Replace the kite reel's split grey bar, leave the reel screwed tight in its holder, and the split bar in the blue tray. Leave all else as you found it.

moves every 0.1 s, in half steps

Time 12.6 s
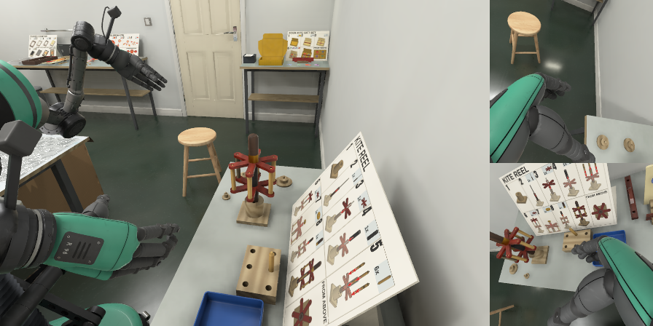C531 R456570331498547588589542480096t515488623i521606624m504606625r487607622l472604602e381597262 L429552469579560487510468406096t515512623i521394624m504394625r487393622l472396602e344582466

hold
B501503499
B502509496
R501500503 B504518493
B506528490
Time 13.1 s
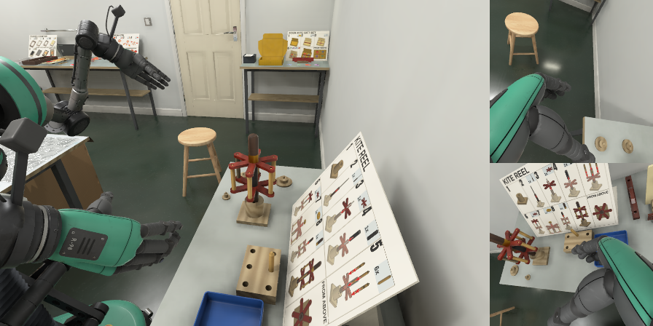C531 R458570333499547588588542479096t515488623i521606624m504606625r487607622l472604602e382597265 L432552472579560487508468406096t515512623i521394624m504394625r487393622l472396602e346582469

B508537486
B510544483
B512551480
B514557478
B515561477
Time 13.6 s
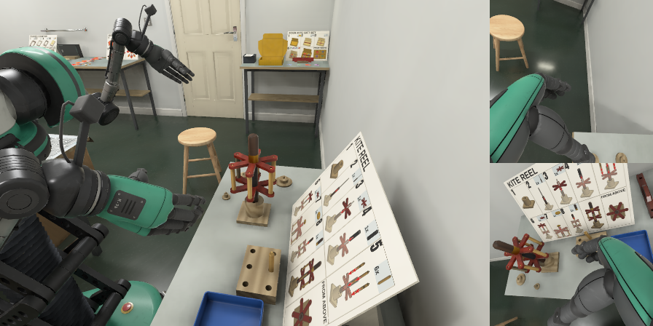C531 R465570348504547588587542474096t515488623i521606624m504606625r487607622l472604602e385597286 L448552489578560482502468405096t515512623i521394624m504394625r487393622l472396602e363583492

B515564476
B516566475
B516566474
B516565475
B515563476
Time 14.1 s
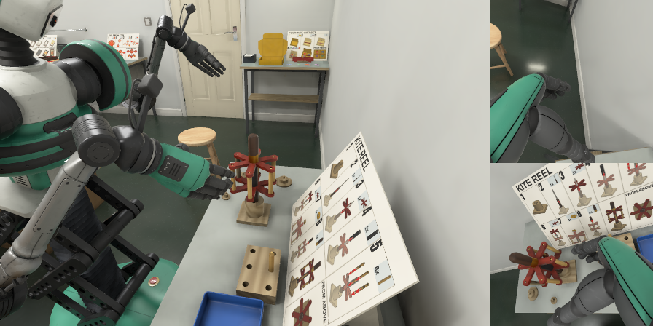C531 R477570370512547587584542465096t515488623i521606624m504606625r487607622l472604602e392597315 L474552512575560474494468406096t515512623i521394624m504394625r487393622l472396602e389583522

B514559478
B512553480
B511546482
B509539485
B507531488
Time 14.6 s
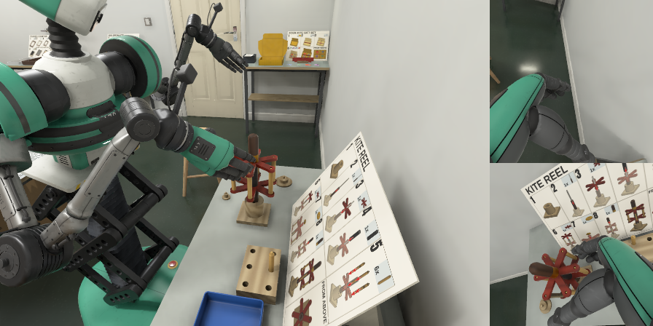C531 R489570387519547586581542459096t515488623i521606624m504606625r487607622l472604602e399597337 L496553528573560469487468406096t515512623i521394624m504394625r487393622l472396602e411582543

B505522491
B503512495
hold
hold
hold
